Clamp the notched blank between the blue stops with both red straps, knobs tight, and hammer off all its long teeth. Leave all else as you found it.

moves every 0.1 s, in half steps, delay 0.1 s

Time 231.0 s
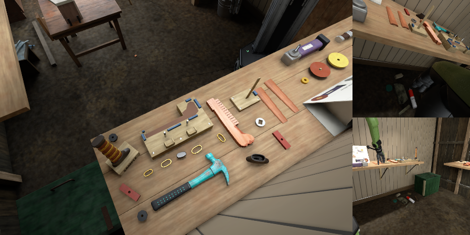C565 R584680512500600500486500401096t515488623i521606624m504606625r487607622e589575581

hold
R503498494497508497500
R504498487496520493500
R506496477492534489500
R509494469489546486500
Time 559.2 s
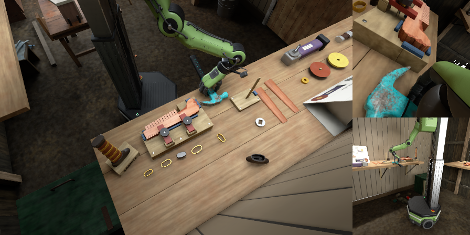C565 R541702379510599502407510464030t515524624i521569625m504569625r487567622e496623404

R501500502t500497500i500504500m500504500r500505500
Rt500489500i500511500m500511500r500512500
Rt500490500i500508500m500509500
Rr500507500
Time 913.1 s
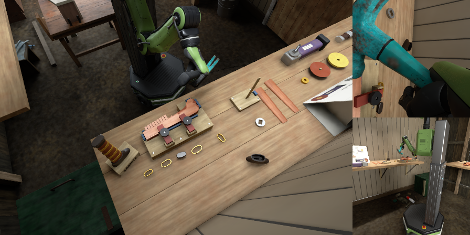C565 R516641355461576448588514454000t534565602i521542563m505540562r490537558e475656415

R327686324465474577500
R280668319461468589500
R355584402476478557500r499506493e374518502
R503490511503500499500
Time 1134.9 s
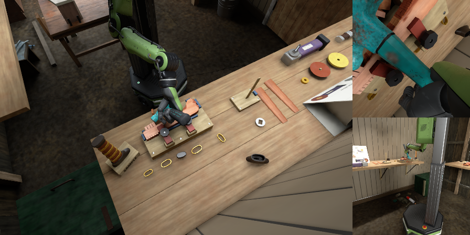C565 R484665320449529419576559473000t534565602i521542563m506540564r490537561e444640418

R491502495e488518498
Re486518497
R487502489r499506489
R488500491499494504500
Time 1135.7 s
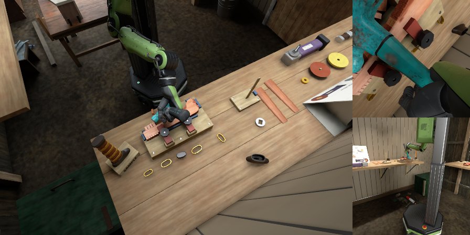C565 R487663322449531420578555471000t534565602i521542563m505539563r490537559e444640418

R591452560510504472500e546510509
R598454562506498472500e545522512
R598474562501486475500e535534520
R595480555491472478500e521532529
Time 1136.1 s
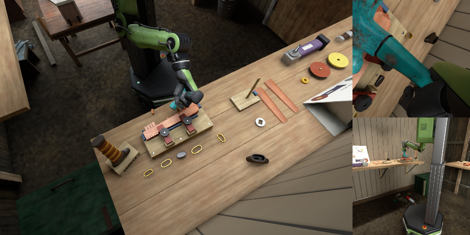C565 R503656333455541421586542473000t534565602i520542563m505539563r490537559e450642420

R593492554485464482500e510538536
R595496555480460484500m500510499e509542540
R599498556477458481500e510540542
R599502556476460478500e513538545
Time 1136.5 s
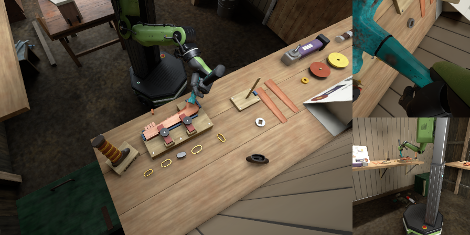C565 R525653343486531406596526494000t534565602i520541563m505539563r490537559e452650429

R594506552477464481500e521536546
R586516545480470486500i500505496e531532542
R573528534484476492500
R555538518489484500500
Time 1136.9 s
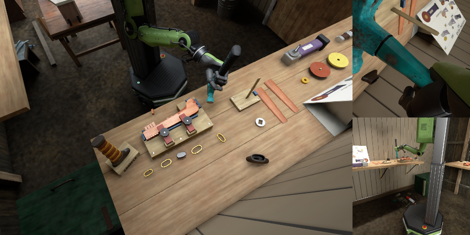C565 R542656350509516402598517512000t534565602i520542563m505539563r490537559e458656436

R540544508493490506500m500510500
R531546503495492509500
R526544504496494509500i501505496
R522538504498496510500r499506491
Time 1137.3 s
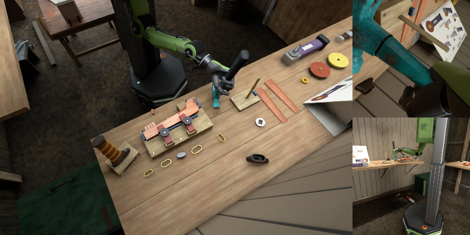C565 R549665349514510401596523516000t534565602i521542563m506540563r490537559e464656439

R518532504500496506500
R511522506
R505516508
hold
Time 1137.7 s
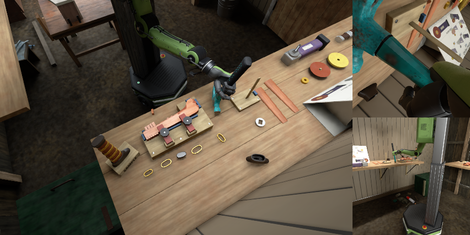C565 R551671349515509402595526517000t534565602i521542563m506540563r490537559e467656440

R502500507
R502498507503500503500i500505496
Rm499510500
Rr500507492
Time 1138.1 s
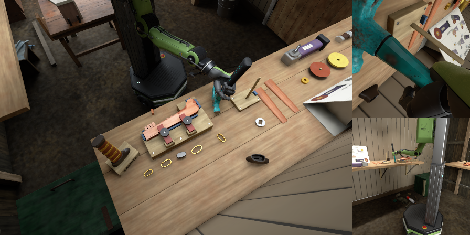C565 R551671349515509402595527517000t534565602i521542563m506540564r490537559e467656440

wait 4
Ri499505495
hold
R500496504r499506491
R502490505
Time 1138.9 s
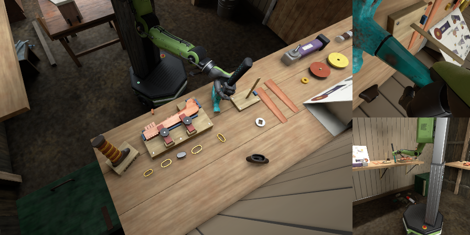C565 R551671349515509402595527517000t534565602i520542563m505540564r490537560e467656440

R504484506m500510499
R504482506i500505495
R503482503502500501500
R503480503
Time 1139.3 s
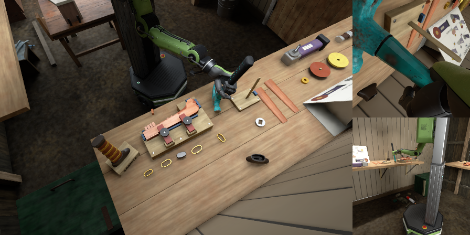C565 R552668349514509401595527516000t534565602i520542563m505540564r490537559e467655439

R505482504
Ri501505495
R502494505
hold
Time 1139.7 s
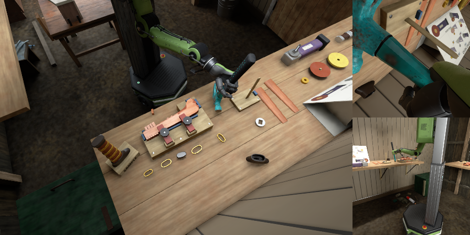C565 R552666349514509401595527516000t534565602i521542563m505540564r490537559e467655439

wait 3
R501498509
hold
Rr500506491
hold
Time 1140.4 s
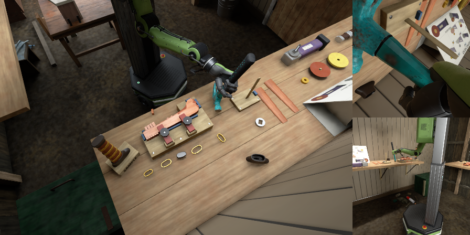C565 R552666349514509401595527516000t534565602i521542563m505540564r490537559e467655439

Ri500505496
R502496507e500516500
R493500514495496492500
R481508523485490484500
R481512523486490486500
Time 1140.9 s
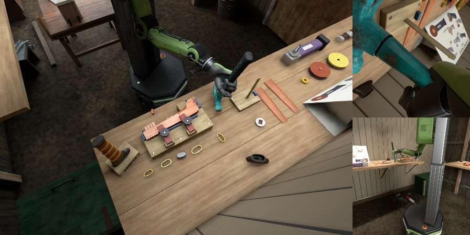C565 R551667351518502402596522518000t534565602i521542563m505540564r490537559e463659440

R491514514494494493500
R500512506
R502512505
R500508504r499506491
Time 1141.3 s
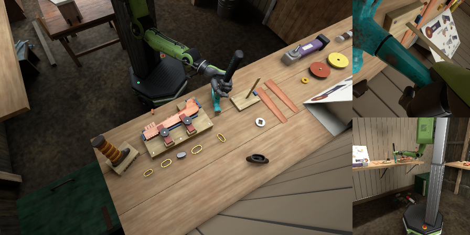C565 R550669352520498402596520520000t534565602i521542563m505540564r490537559e461660441

R498506506
R499506504
hold
hold
